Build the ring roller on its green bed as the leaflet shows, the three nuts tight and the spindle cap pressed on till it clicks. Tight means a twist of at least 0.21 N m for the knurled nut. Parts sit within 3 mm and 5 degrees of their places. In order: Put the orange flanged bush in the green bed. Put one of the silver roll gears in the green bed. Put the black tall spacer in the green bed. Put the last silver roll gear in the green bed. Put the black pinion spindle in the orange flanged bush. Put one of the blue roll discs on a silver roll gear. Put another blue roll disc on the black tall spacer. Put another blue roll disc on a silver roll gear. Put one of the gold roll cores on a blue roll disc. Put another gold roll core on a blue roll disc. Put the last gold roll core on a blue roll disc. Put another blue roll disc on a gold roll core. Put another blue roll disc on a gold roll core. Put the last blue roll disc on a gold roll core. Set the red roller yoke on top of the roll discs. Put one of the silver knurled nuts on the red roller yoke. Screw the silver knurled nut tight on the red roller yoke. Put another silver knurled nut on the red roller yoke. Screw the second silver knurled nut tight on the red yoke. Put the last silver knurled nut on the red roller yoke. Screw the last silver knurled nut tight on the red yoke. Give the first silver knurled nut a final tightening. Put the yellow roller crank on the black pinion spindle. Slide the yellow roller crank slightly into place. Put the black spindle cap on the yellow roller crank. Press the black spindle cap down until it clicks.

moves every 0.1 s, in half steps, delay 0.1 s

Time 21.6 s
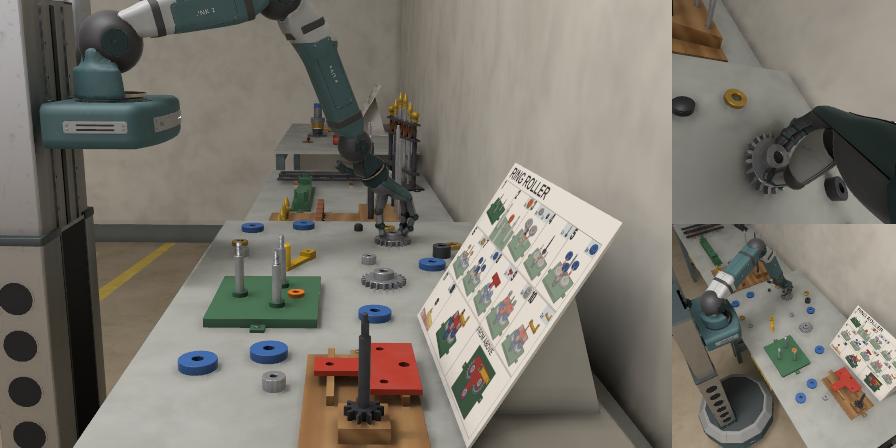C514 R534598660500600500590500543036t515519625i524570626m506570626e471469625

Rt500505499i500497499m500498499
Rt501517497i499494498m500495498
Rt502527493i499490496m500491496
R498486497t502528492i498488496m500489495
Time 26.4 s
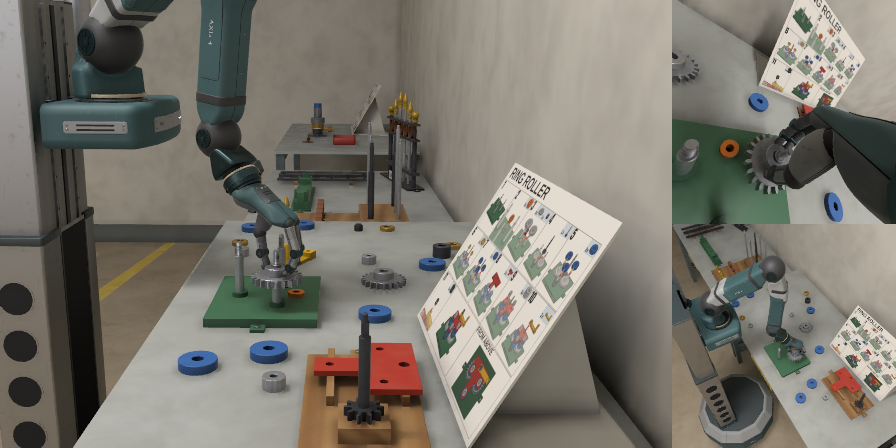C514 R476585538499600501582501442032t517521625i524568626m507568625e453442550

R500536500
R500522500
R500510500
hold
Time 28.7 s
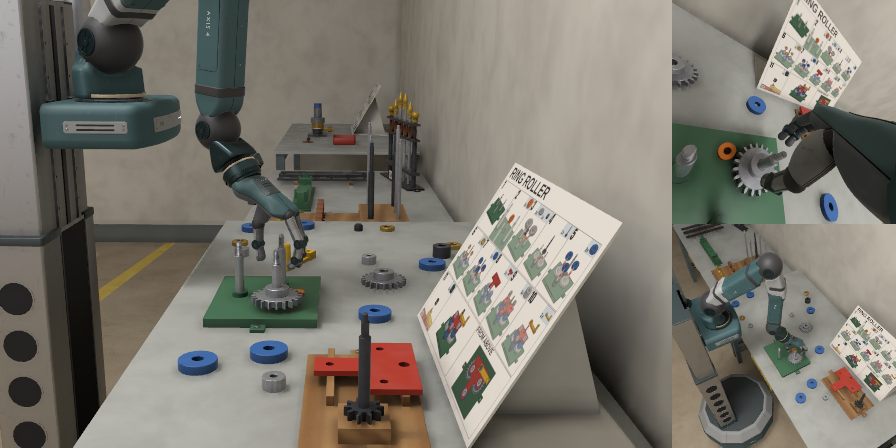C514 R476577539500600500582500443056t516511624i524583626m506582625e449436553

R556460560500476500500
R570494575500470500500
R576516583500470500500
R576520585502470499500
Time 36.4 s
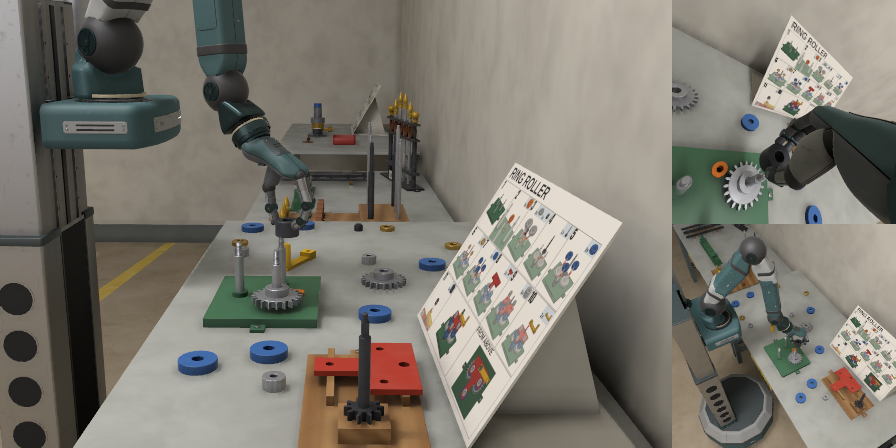C514 R479564538500600500582500442032t515522624i524569626m506569625e440425562

R425494407498534501500
R421494409498534501500
R420494410499534503500
R422494411499532503500
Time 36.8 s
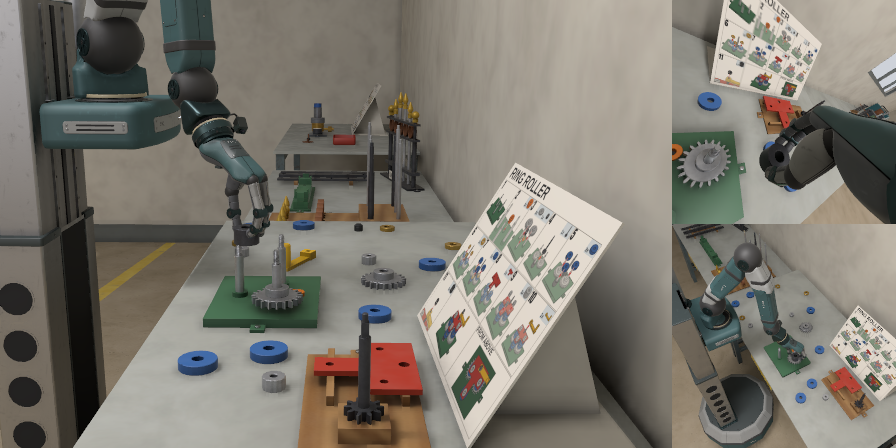C514 R464563520501600500566500425032t515522624i524569626m506569625e431424553

R427496415498530501500
R434496423498526501500
R447496438500520500500
R458496453500516500500
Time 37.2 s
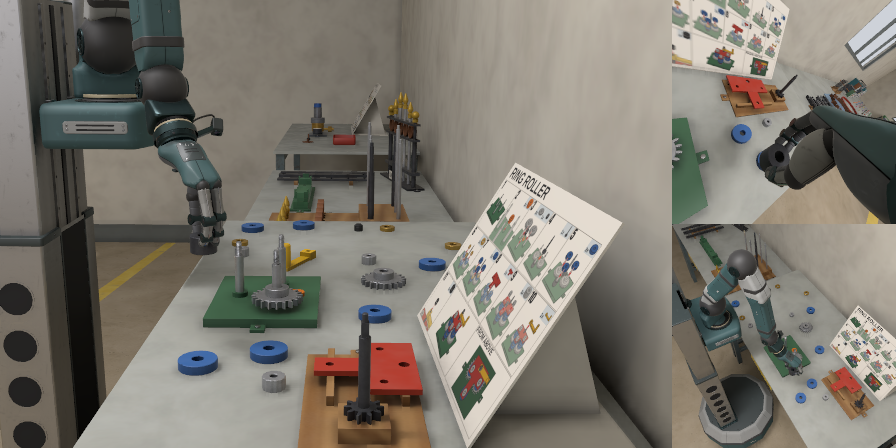C514 R449562504500600500548500413032t515522624i524569626m506569625e421424546

R477498472
R488498488
hold
R497498499500500500500
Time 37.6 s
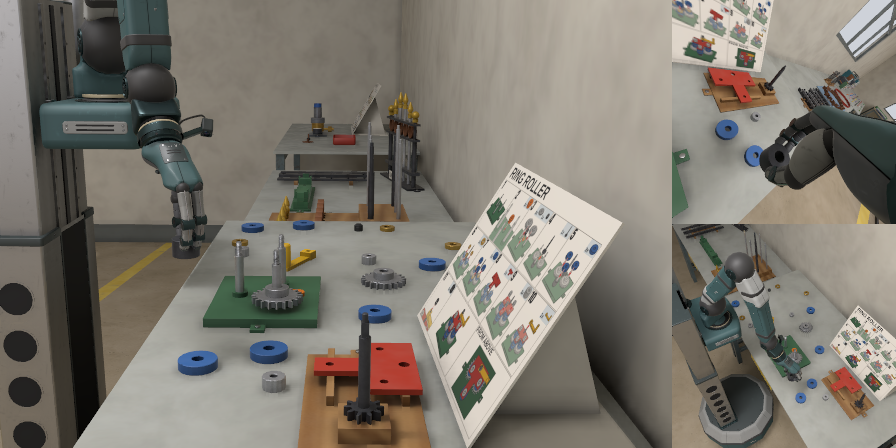C514 R446561500500600500545500411032t515522624i524569626m506569625e419424545

hold
B501500507
B503500518
B505500533
R503500501 B506500545
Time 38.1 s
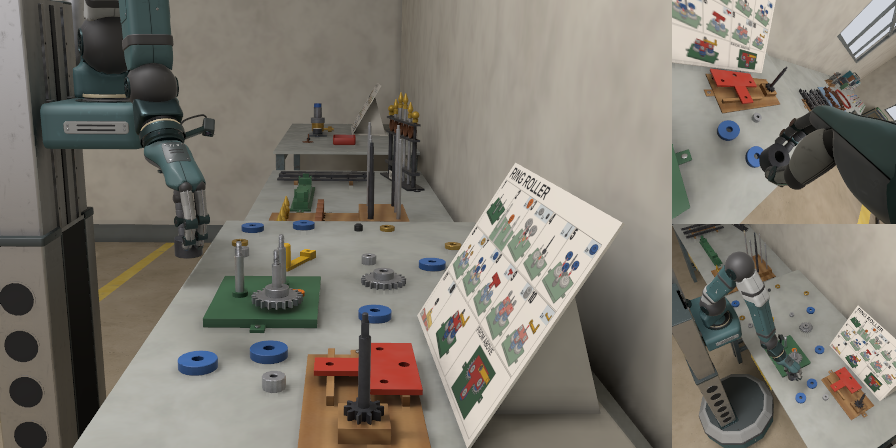C514 R448561501500600500547500412032t515522624i524569626m506569625e421424546

B508500556
B509501565
R501498502 B510501574
B511501578
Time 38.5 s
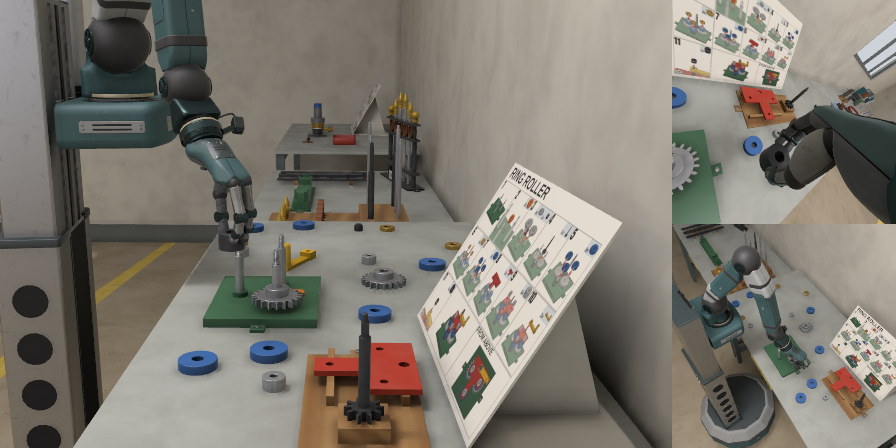C514 R464562512500600500559500420032t515522624i524569626m506569625e430424552

B512501580
B512501580
B511501578
B510501573
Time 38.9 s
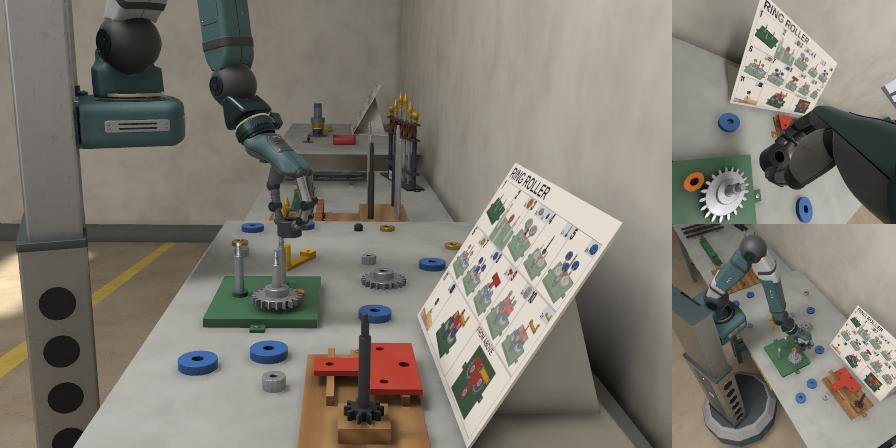C514 R487562537500600500578500437032t515522624i524569626m506569625e444424568

B509501565
B508501556
B507501546
B505500534
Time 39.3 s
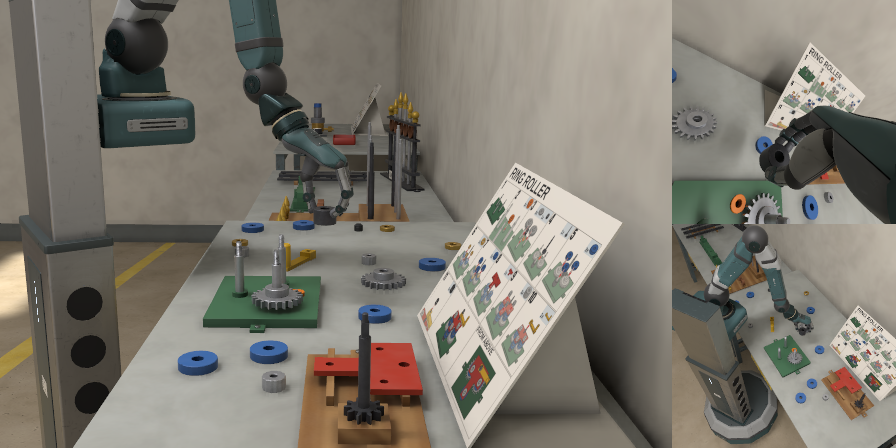C514 R497562555500600500587500451032t515522624i524569626m506569625e450424577

R499498498 B503500520
B499500509
B492500507
B481500515
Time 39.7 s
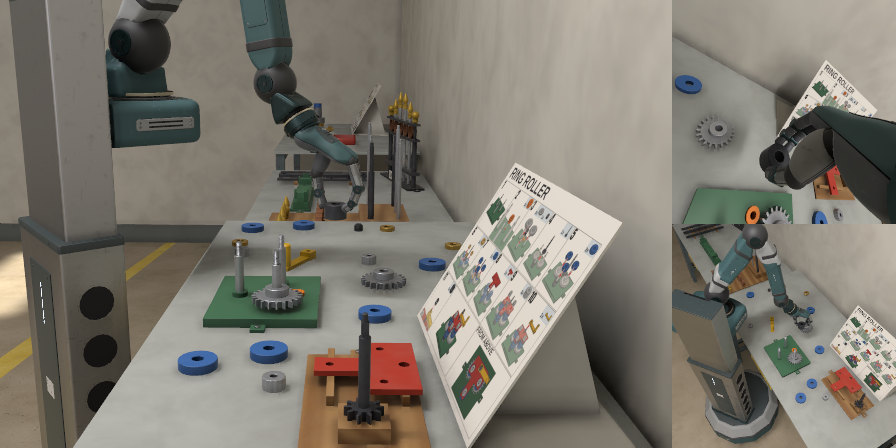C514 R501561563500600500590500457032t515522624i524569626m506569625e452424581

B468500526
B457499536
B447498544
R498498501 B440497550
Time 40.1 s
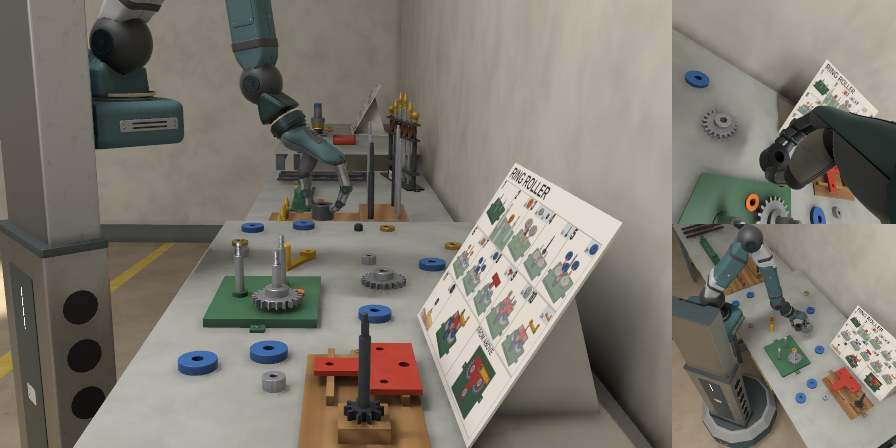C514 R493562562500600500593500462032t515522624i524569626m506569625e443424578

B434497552
B431497554
Rt501519496i499489497 B431497554
B434497553
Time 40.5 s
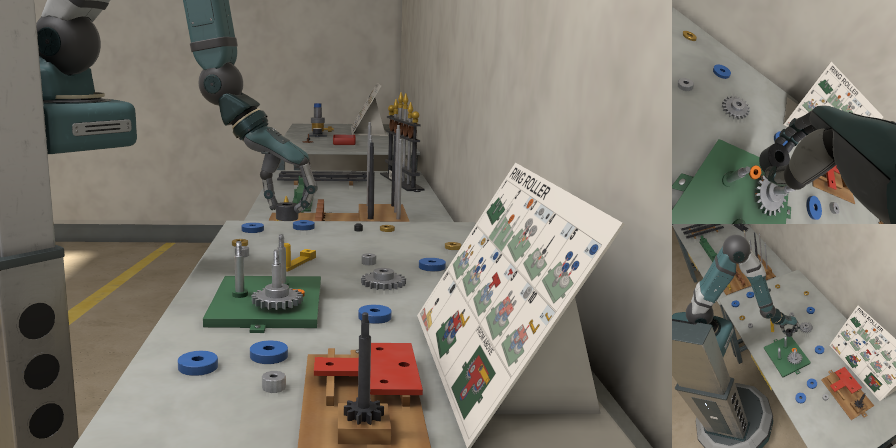C514 R477561560500600500597500476032t515522624i524569626m506569625e425424568

B438497549
B445497544
B453498537
B464499527
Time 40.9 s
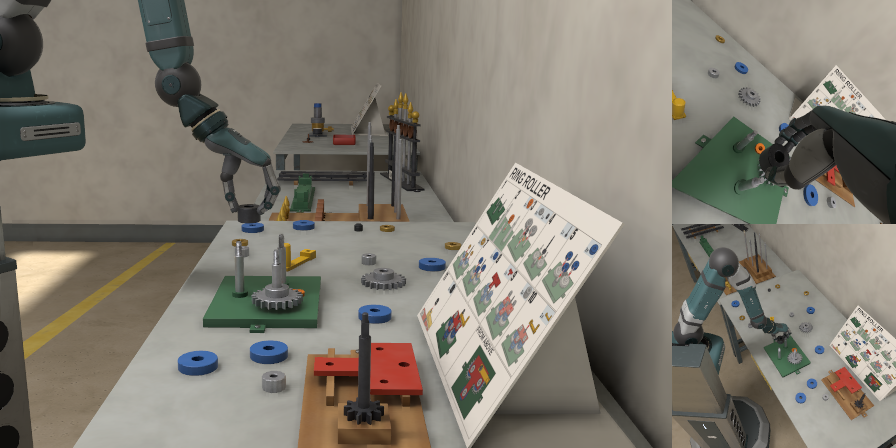C514 R461561555500600500600500491032t514521624i524568625m506569625e409424556

R503500501 B476499518
B489499510
hold
hold
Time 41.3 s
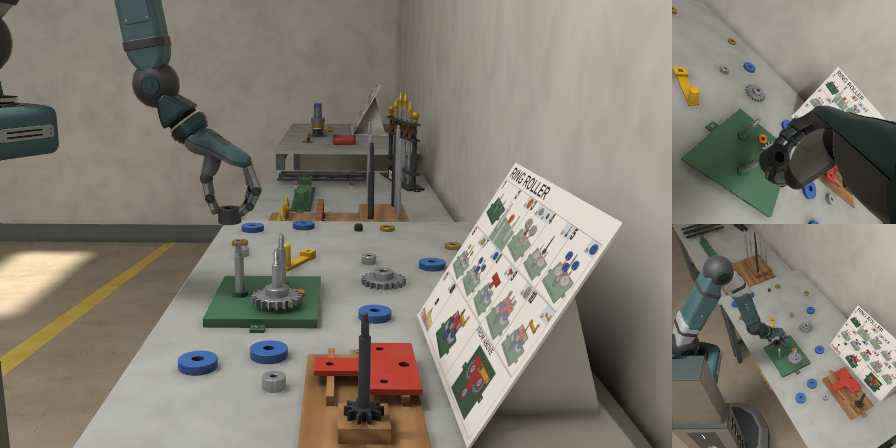C514 R455561552500600500600500497032t514521624i524568625m506569625e403424550

hold
hold
hold
hold
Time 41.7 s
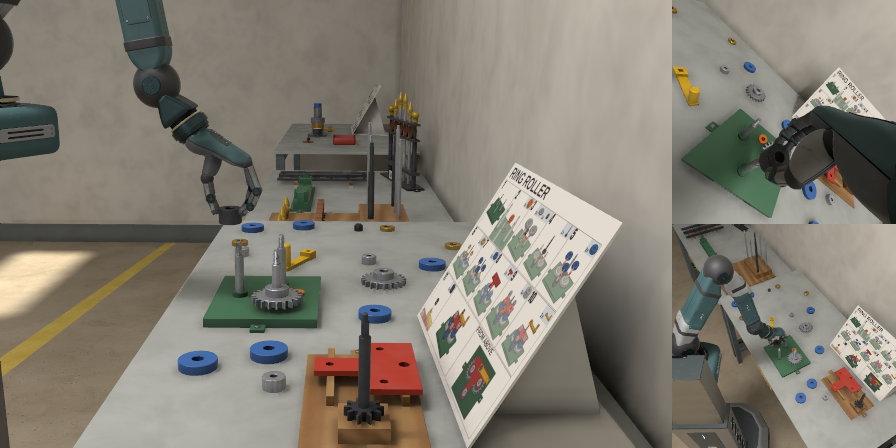C514 R455561552500600500600500497032t514521624i524568625m506569625e403424550

R509518499 B500500500
R516536500
R519538501499498503500
R514528501
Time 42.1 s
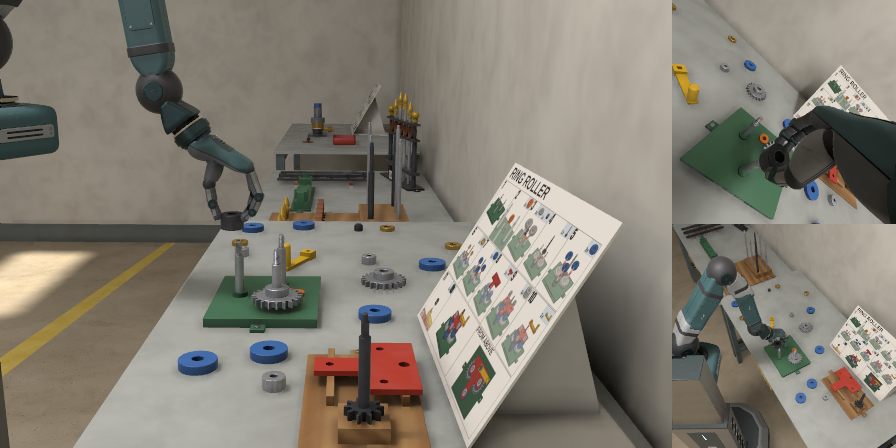C514 R457566552500600500600500497032t514521624i524568625m506569625e409428550

R507518500
R502516499
R500522500
R500530500
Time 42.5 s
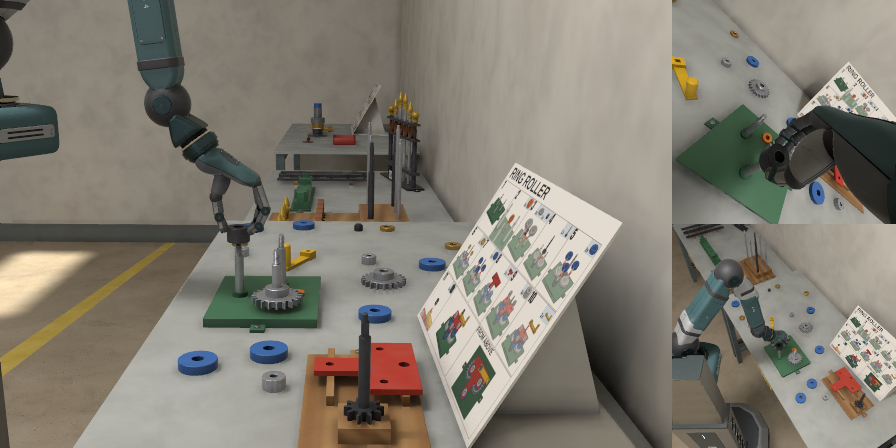C514 R458570552499600500600501497032t514521624i524568625m506569625e411431550

R500540500
R500546500
R500550500t503520495m501490496
R500550500
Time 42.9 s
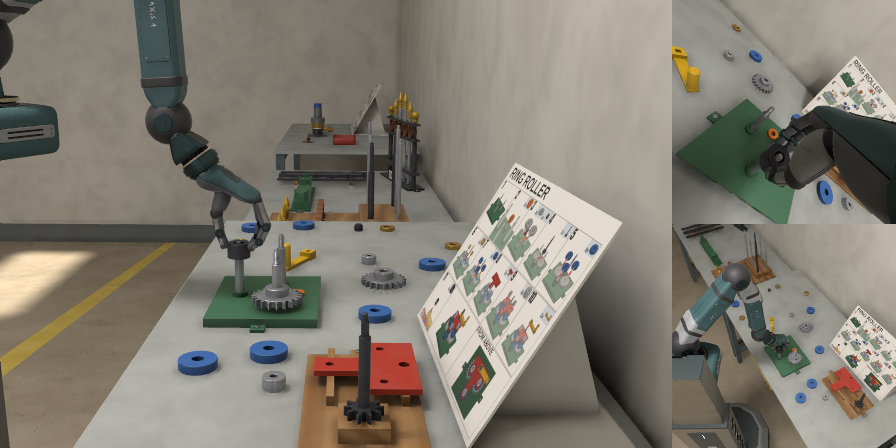C514 R458578552498600500600501497032t514521624i524568625m506569625e418438550

R500552500
R500550500
R498538501
R498524501
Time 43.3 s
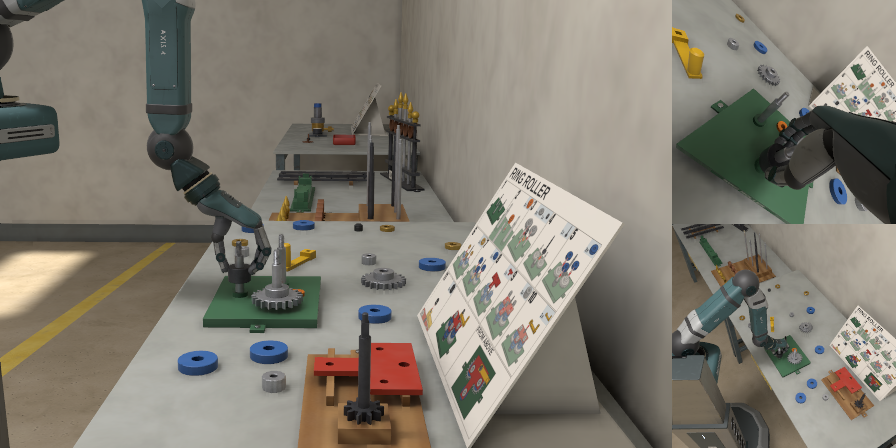C514 R459589552499600500600501497032t514521624i524568625m507569625e425448550

R498510501
R500504500
hold
hold
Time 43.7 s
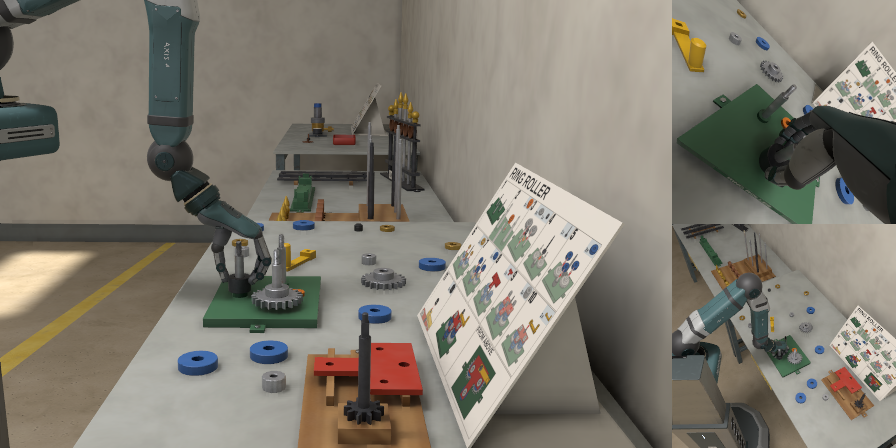C514 R459592552499600500600501497032t514521624i524568625m507569625e427451550

Rt502515497i498492498m499493498
Rt501505499i499497499m500498499
Rt500499500i500501500m500501500
Rt500497500i501503500m501503500
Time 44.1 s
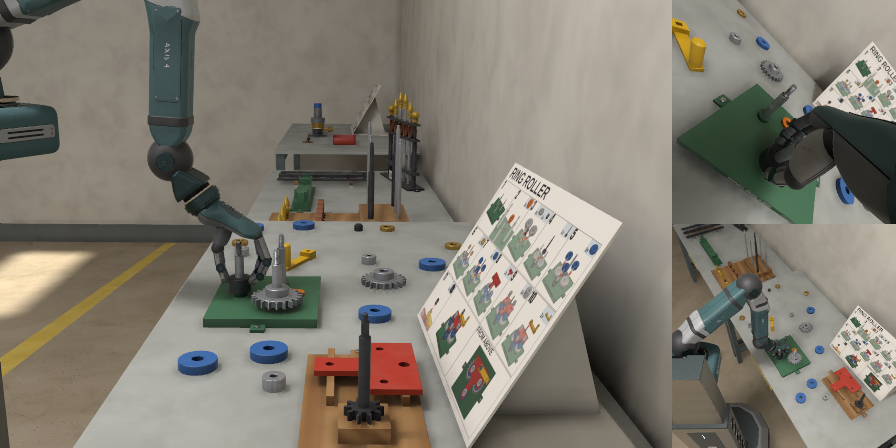C514 R459592552499600500600501497034t515520624i524569625m507570625e427451550

Rt500495500i500505500m500505500
Rt500489500i500514500m500513500
Rt501492500i500511500m500511500
Rt501496500m500507500
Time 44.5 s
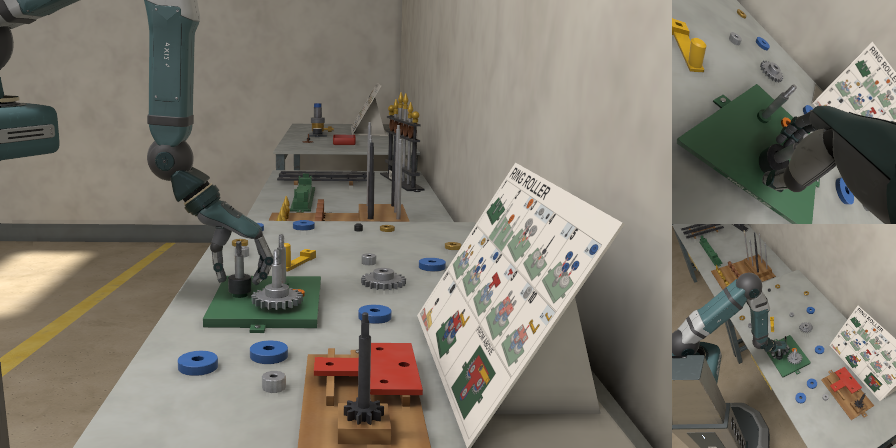C514 R459592552499600500600501497050t514513625i524578626m507579625e427451550

hold
hold
R500496500
R500474500
R500448500m499500500
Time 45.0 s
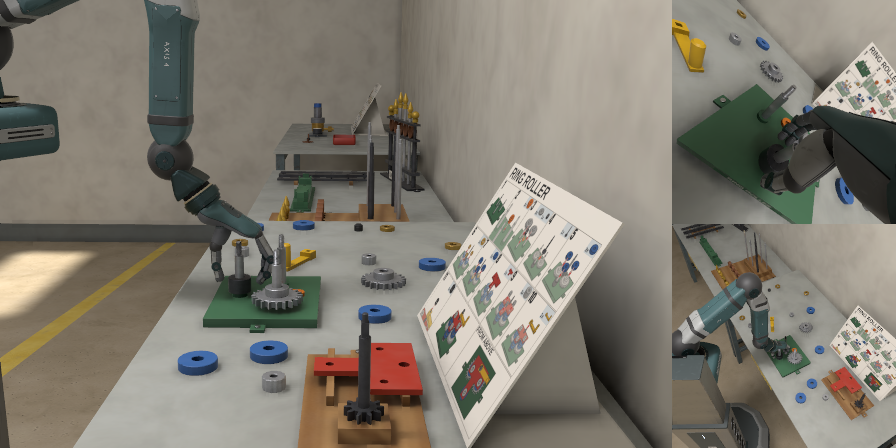C514 R459592552499600500600501497056t515511625i524582625m507583625e427451550

R500422500
R503408501
R519406509500498500500
R539414519500496500500
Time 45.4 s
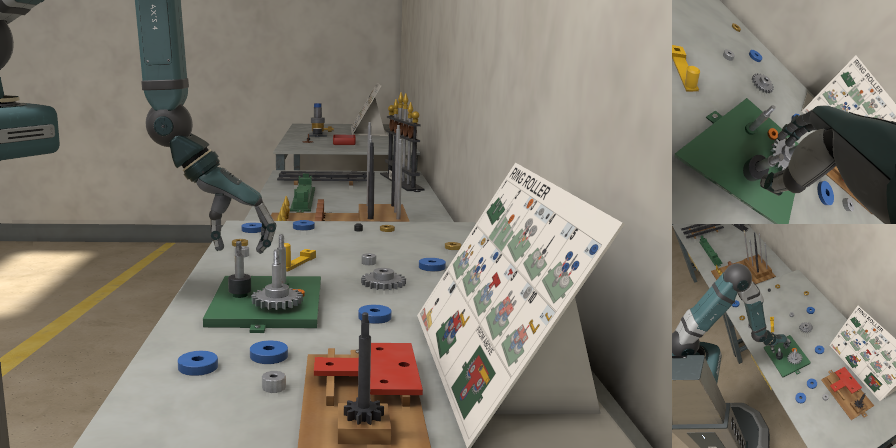C514 R459575552499600500600501497056t515511625i524582625m506583625e418438550

R568444532500492500500
R590476542500490500500
R602500547500490500500
R603508549500490500500
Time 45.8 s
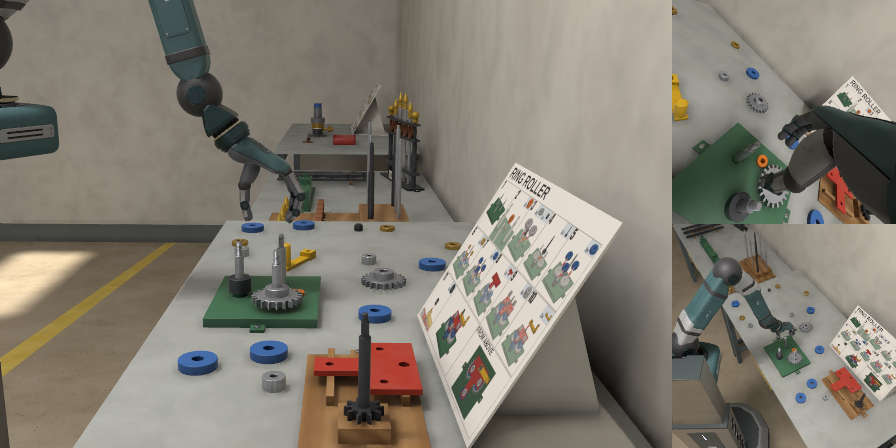C514 R474566559499600500600501503056t515511625i524582625m506583625e411431553

R600518548501492497500
R596532546501492497500
R594544545501494497500
R593550543501494497500
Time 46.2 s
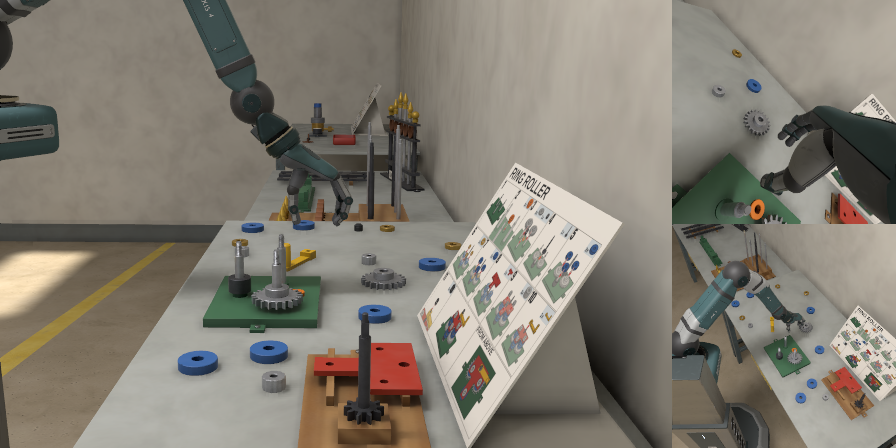C514 R494570568499600500600501509056t515511625i524582625m506583625e420440558

R590554542501494497500
R587554542499494498500
R581550539
R573544534501496497500
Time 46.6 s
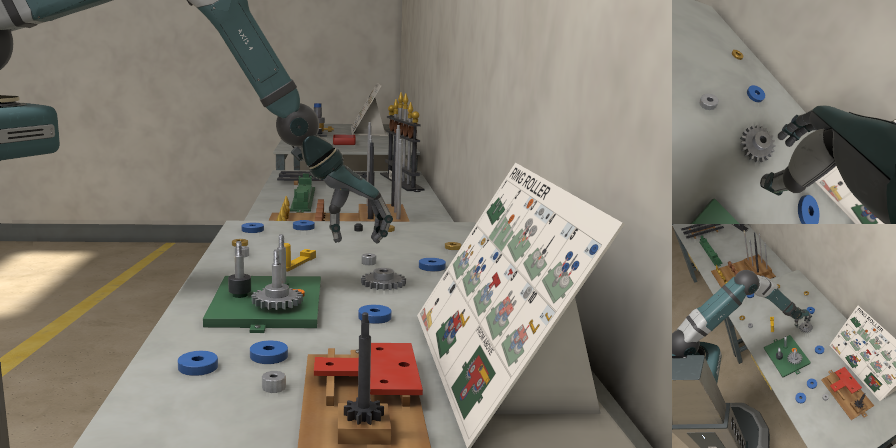C514 R513581577499600500599501513056t515511625i524582625m506583625e429457562

R559536526
R544528520
R523516512
hold
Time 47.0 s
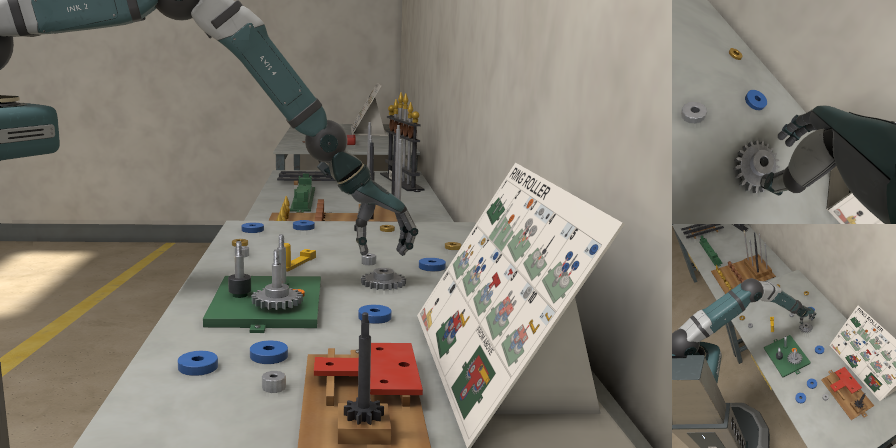C514 R524588582500600500599500515056t515511625i524582625m506583625e434472564

hold
R500498500500500500500
hold
hold
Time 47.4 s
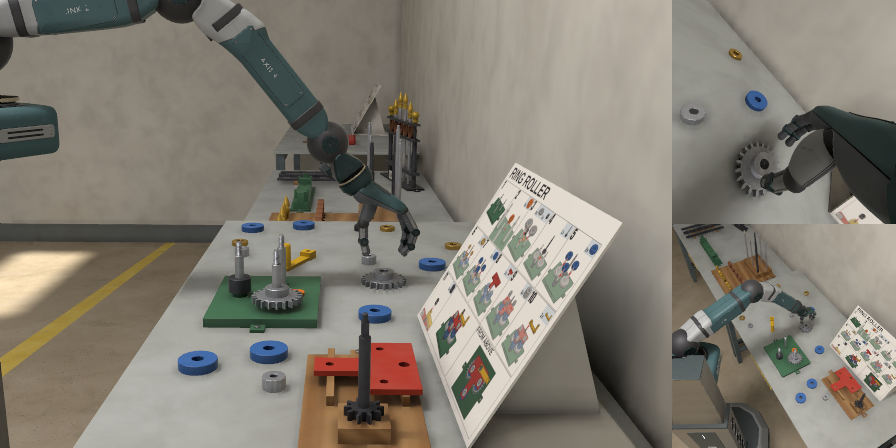C514 R524588582500600500599500515056t515511625i524582625m506583625e435473565

R499516498
R502534499
R502544499
R502540499
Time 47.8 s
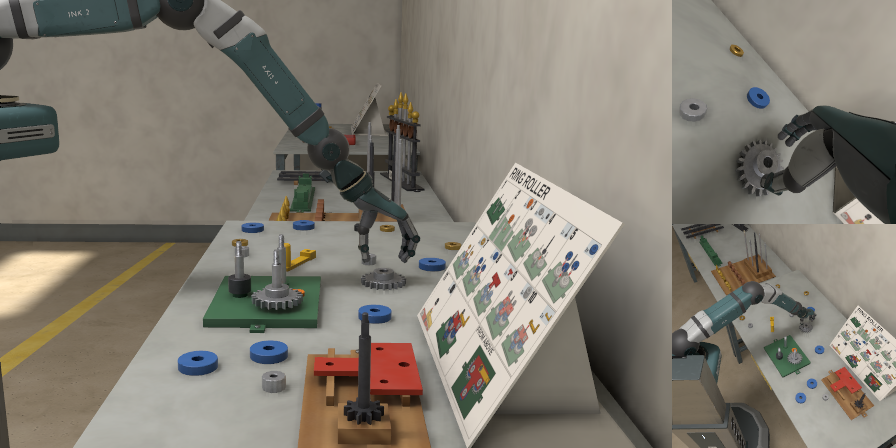C514 R524592582500600500599500515056t515511625i524582625m506583625e435476565

R499532498
R500522500
R500512500
hold
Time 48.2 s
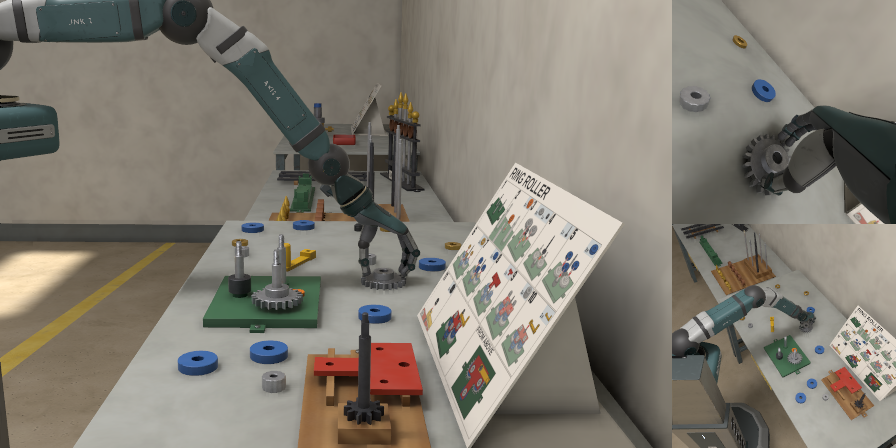C514 R524598582500600500599500515056t515511625i524582625m506583625e436482565

hold
Rt500505500i499495500m500495500
hold
Rt500505500i500495500m500495500
Rt500504500i500495500m500495500
